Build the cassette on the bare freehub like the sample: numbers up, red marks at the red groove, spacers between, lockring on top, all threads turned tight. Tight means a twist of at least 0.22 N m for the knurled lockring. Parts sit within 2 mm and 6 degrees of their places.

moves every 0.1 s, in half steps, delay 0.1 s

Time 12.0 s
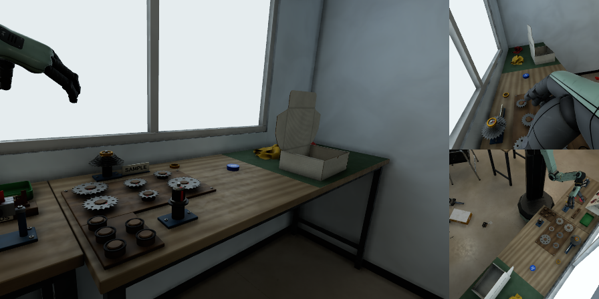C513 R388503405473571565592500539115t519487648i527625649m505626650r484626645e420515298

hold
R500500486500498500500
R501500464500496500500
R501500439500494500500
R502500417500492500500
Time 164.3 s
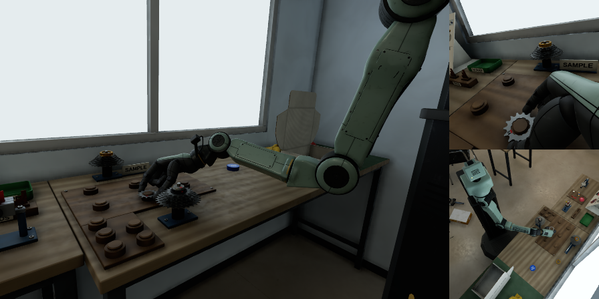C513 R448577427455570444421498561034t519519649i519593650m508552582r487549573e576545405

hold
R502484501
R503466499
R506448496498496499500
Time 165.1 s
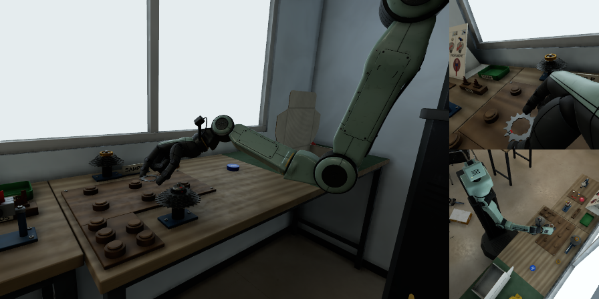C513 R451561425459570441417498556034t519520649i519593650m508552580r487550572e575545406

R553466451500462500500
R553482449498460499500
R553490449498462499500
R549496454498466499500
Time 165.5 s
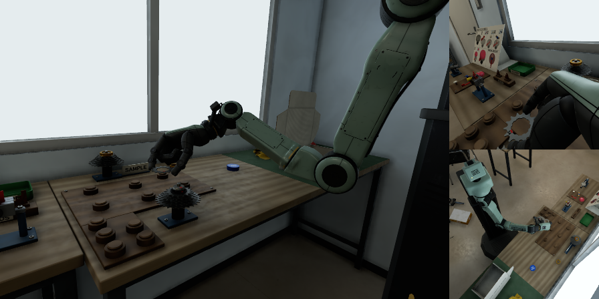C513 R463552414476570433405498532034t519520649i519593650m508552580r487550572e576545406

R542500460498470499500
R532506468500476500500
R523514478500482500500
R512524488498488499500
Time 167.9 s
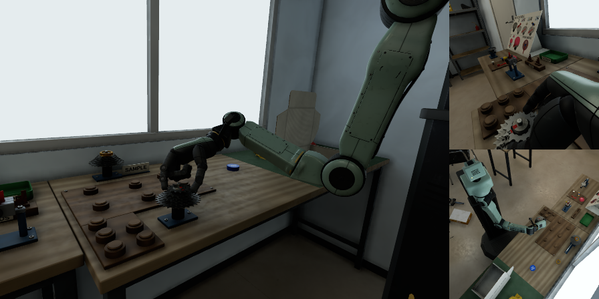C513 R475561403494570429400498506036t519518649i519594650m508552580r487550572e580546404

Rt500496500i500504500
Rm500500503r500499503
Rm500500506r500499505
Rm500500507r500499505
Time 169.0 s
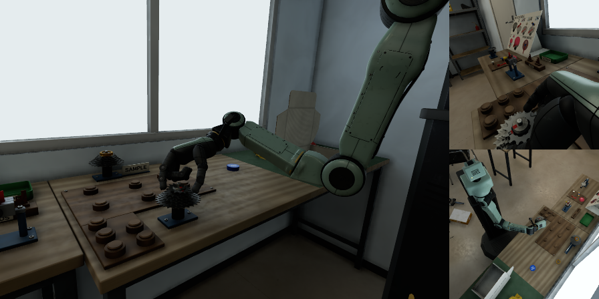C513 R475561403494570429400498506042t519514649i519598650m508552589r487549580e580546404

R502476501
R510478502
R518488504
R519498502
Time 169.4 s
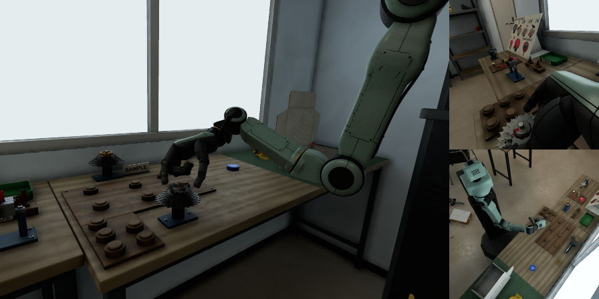C513 R476557403494570429400498506042t519514649i519598650m508552589r487549580e580546405

R514504502
R506506501
R501506498
R499506497
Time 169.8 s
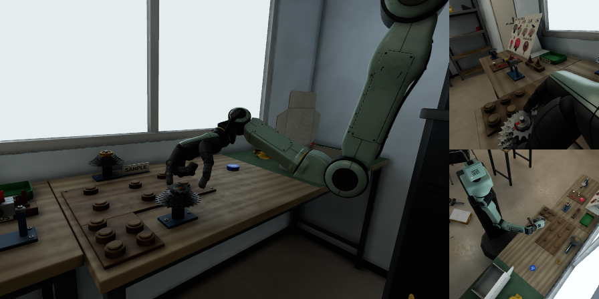C513 R478557404494570429400498506042t519514649i519598650m508552589r487549580e582546404

R501506498
R500504500
R498504499
hold
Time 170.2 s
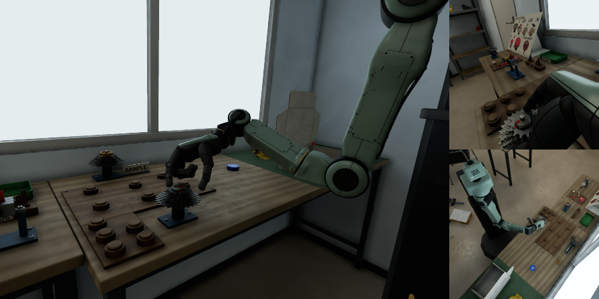C513 R478558403494570429400498506042t519514649i519598650m508552589r487549580e582546403

R501500498
R500492500
R500486500
R497484501
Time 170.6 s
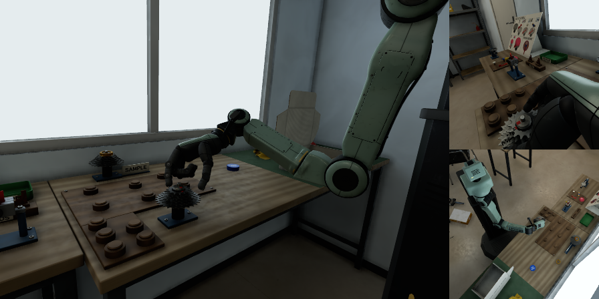C513 R478558403494570429400498506042t519514649i519598650m508552589r487549580e582546403

R497486501
hold
R500498500
hold
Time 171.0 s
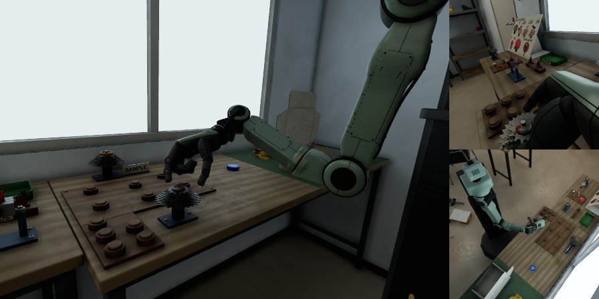C513 R478555403494570429400498506042t519514649i519598650m508552589r487549580e581546404

hold
R495496520503500499500
R490494542507500499500t500502500i500499500
R482498564513502499500t500505500i500495500
R477502580516502498500t500504500i500497500r500500499
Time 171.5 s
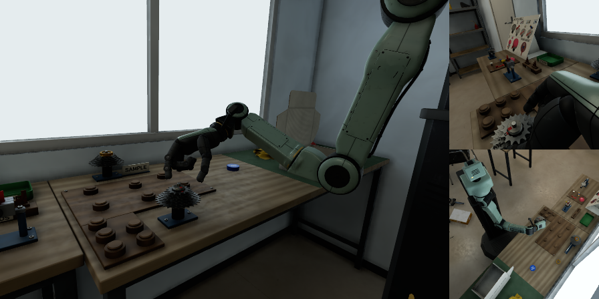C513 R476555410494572431400498506041t519515649i519598650m508552589r487549580e578545406

R477506590517502497500t500501500i500499500r500499500
R475508594519504497500i500499500r500500501
R475508594521502498500t500503500i501495500m500500499r500500499
R475508594521502498500t500501500i500498500m500500501r500501500
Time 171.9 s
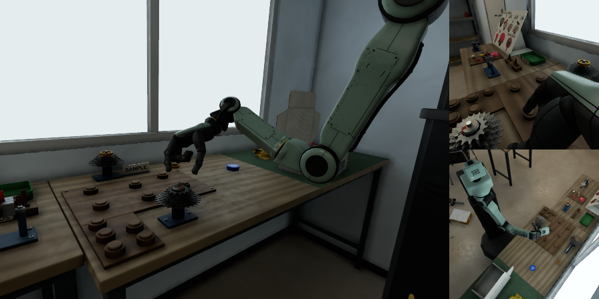C513 R471557430494581441400499508037t519517649i519595650m508552589r487548580e569542415

R475508594520504500500t500503500i500497500m500501500
R475508594520504500500t500499500i500502500m500500501r500500501
R475508594521504498500t500499500i500501500
R473508593521502498500t500499500
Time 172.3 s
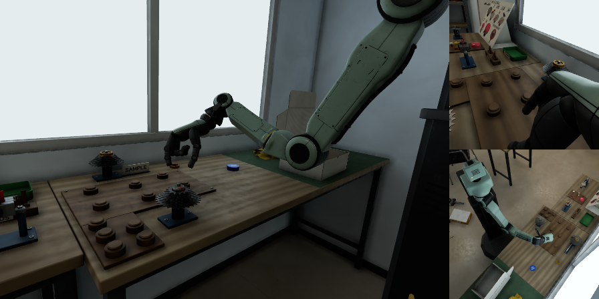C513 R465559452494588454401499510034t519519649i520593650m508552589r487549580e561537425

R473508593521502498500
R475508594521504498500
R475508594521504498500
R473508593521504498500
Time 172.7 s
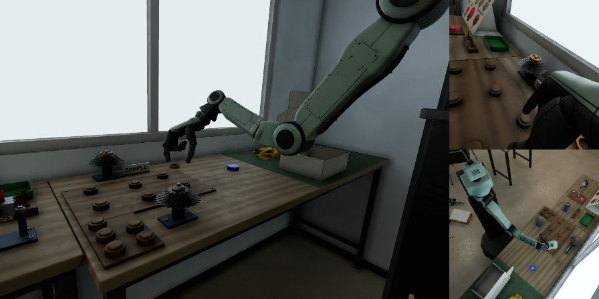C513 R459561474495594467401499512035t519518649i520593650m508552590r487549580e554530435

R473510593521504498500
R474510591522504499500
R476512588522504501500
R477514580520504500500
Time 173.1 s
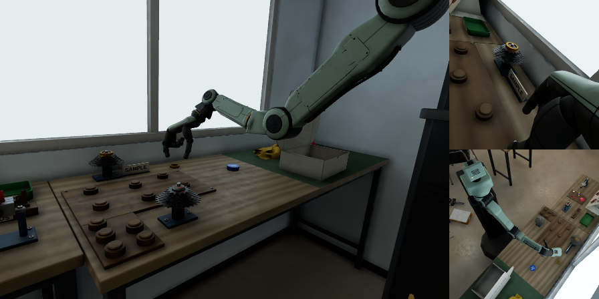C513 R454564495497598481401499514035t519518649i519593650m508552590r487549580e547520445

R480518570521504498500
R482520560521502498500
R486518546518502499500
R489516534515502500500
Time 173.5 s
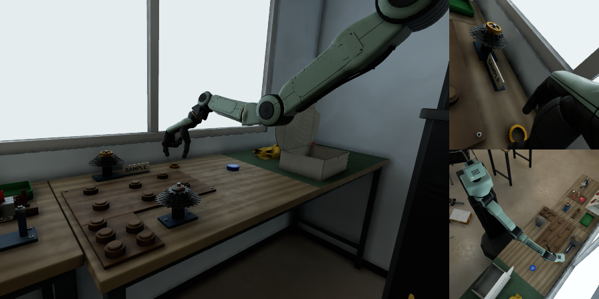C513 R450568511498600495401499515035t519518649i519593650m508552590r487549580e541511452

R494510517
R497502503504502502500
R498500499
hold
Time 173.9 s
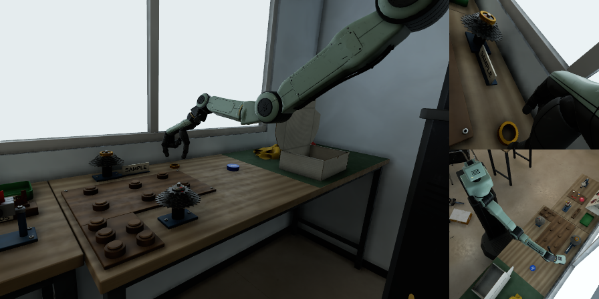C513 R449570515498600500401498516035t519518649i519593650m508552590r487549580e540509453

hold
R501516498
R499528497
R499528497
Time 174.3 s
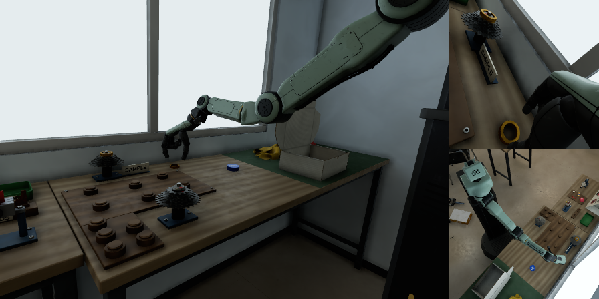C513 R449572515498600500401498516035t519518649i519593650m508552590r487549580e540509453

R498520499
R501518498
R501518498
R500518500
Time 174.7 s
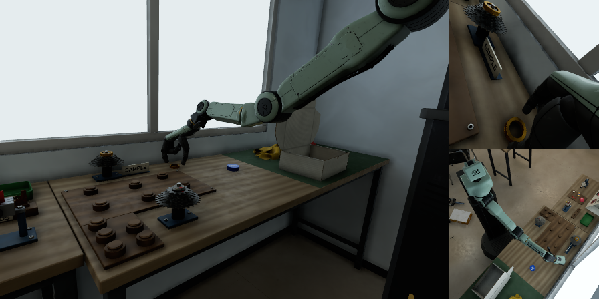C513 R448577514498600500401498516035t519518649i519593650m508552590r487549580e540509453

R499516502
R500510500
hold
hold
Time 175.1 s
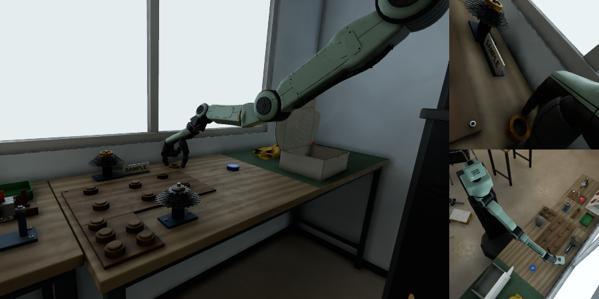C513 R448580514498600500401498516035t519518649i519593650m508552590r487549580e539508454

Rt500502500i500498500
Rt500506500i500494500
Rt500509500i500491500
Rt500511500i500489500
Rt500509500i500494500
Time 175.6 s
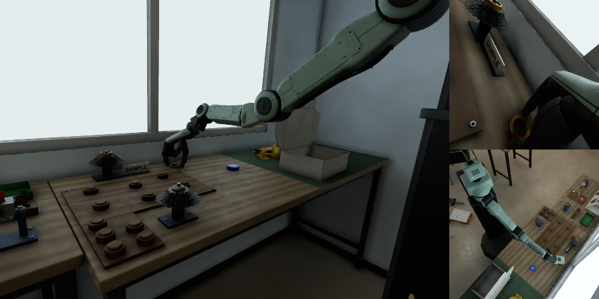C513 R448580514498600500401498516025t519525649i520587650m508552590r487549580e539508454

Rt500499500i500498500
Rt501502499i501494498m500500499r500500499
Rt501505499i501491498m500499496r500500496
hold
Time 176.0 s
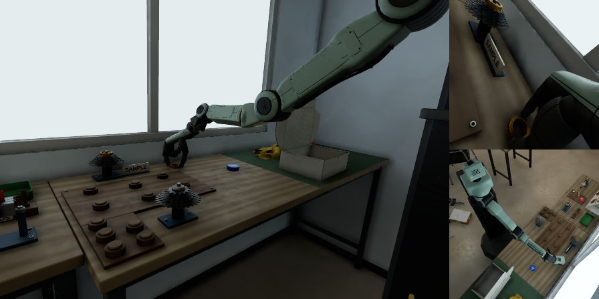C513 R448580514498600500401498516023t519526649i520583650m508552589r487549579e539508454

Rt501508499m500500496r500500496
Rm500500496r500500497
Ri501493499m500500496r500500497
Rm500500496r500500497
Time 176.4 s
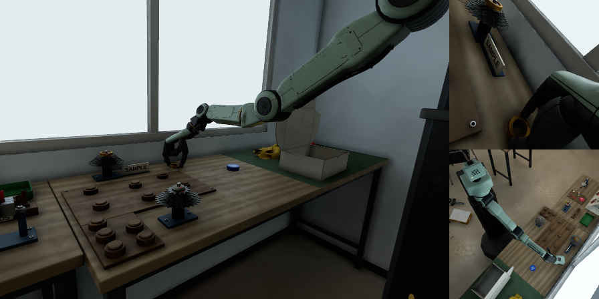C513 R448580514498600500401498516022t519526649i520583650m508552584r487549574e539508454

Rm500500496r500501497
hold
R502498501m500501497r500501497
R501486498
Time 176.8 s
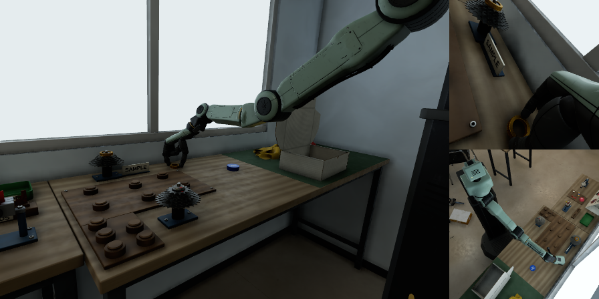C513 R448580514498600500401498516022t519526649i520583650m508552579r487550571e539508454

R502468496
R502448490500498500500m500501499r500501499
R504432482500496500500
R508422468
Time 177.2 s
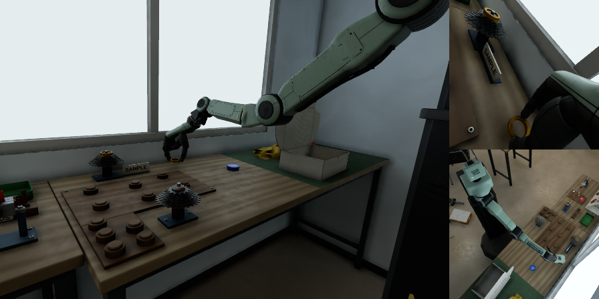C513 R449571513497600501401497515023t519526649i520583650m508553577r487550569e541511452

R510418458498496499500
R513430442498494499500
R516446426498494499500
R519466410499494497500
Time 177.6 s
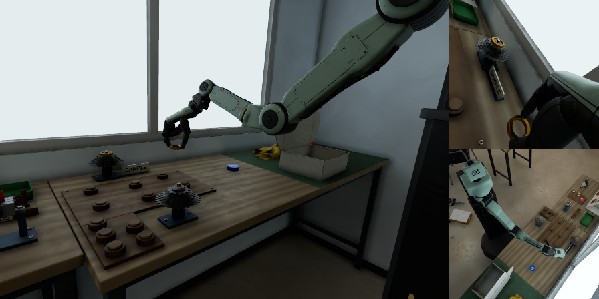C513 R451554502497600501401497512023t519526649i520583650m508553577r487551569e543517446

R520482402499492497500
R523492396498492499500
R523496394498492499500
R523498394498492499500
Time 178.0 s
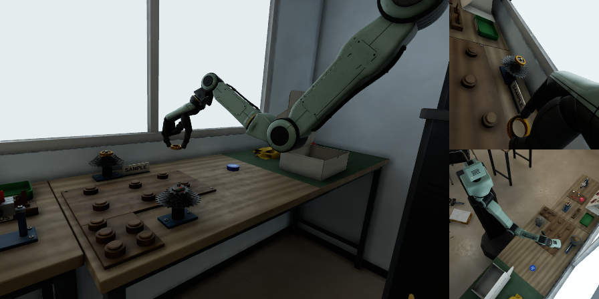C513 R456550480497600501400497507023t519526649i520583650m508553577r487551569e548527435

R523498394498492499500
R523498394496492498500
R522498393497492497500
R522498393499492497500
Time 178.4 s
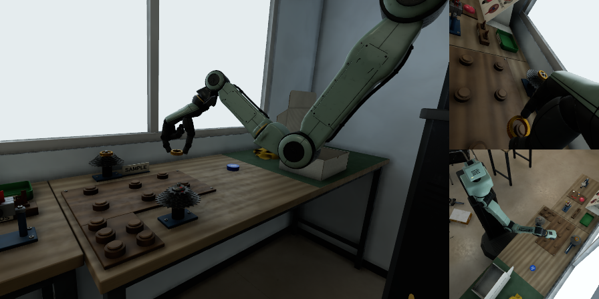C513 R462549457497600501400497501023t519526649i520583650m508553577r487551569e555535422

R523498394498492499500
R523498394498492499500
R523498394498492499500
R522498393498492499500
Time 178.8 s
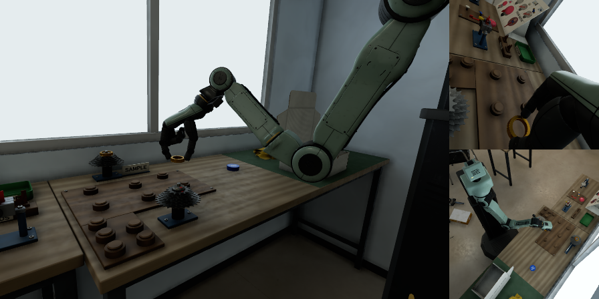C513 R467549433497600501400497496023t519526649i520583650m508553577r487551569e561540412

R523498394498492499500
R521500404498492499500
R517502418498494499500
R514508436498494499500
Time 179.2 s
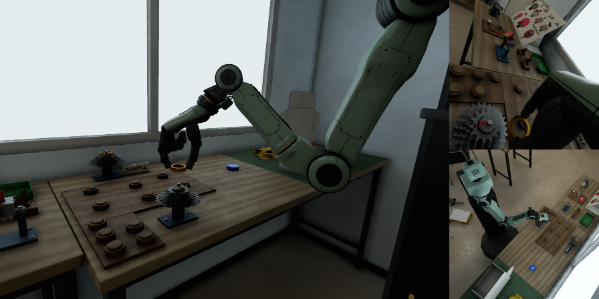C513 R472548411497600500401497490023t519526649i520583650m508553577r487551569e568543403

R510514454
R506522472
R503528488
R501524498
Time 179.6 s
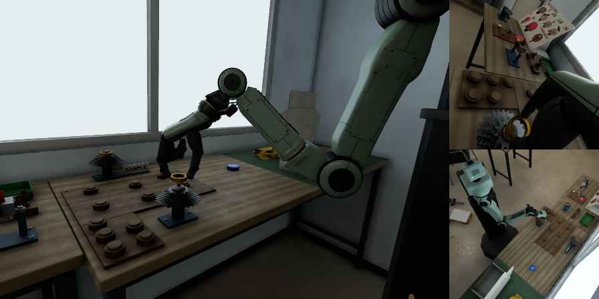C513 R474552402498600500401498488023t519526649i520583650m508553577r487551569e573545399

hold
R500502500
hold
hold
hold
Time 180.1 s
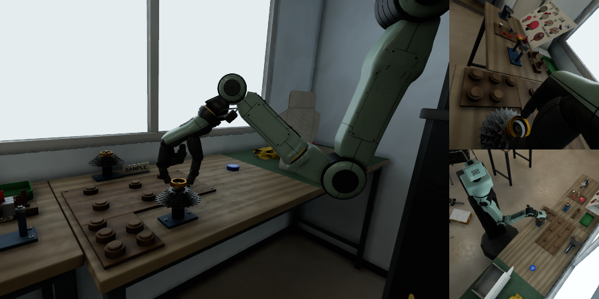C513 R474554402498600500401498488023t519526649i520583650m508553577r487551569e575545399

hold
R500504500
R501508498
R501510498501500498500
R502510501
hold
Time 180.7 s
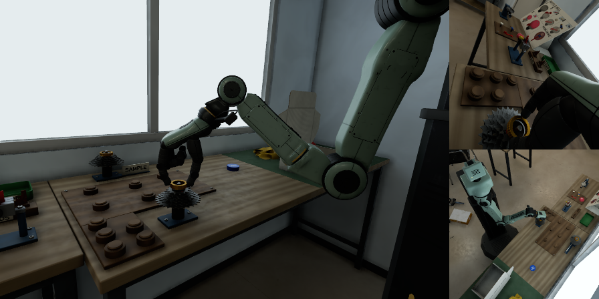C513 R474556401498600500401498488023t519526649i520583650m508553577r487551569e575545399

Rt501506499i501495499
R500500500t500502500i500498500
Rt500499500i499500500
Ri500501500
Rt500499500
Rt500499500i500501500
Rt500496500i500503500
Rt500493500i500507500m500499504r500499503
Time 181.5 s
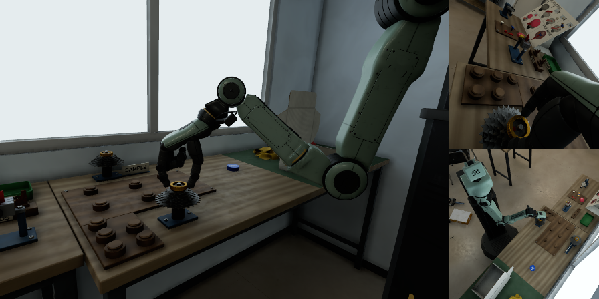C513 R474557401498600500401498488026t519524649i520585650m508553577r487551569e576545399

Rt500492500i500509500m500500507r500499506
Rt500496500m500499509r500499506
Rm500500507r500499507
Rm500500505r500499505
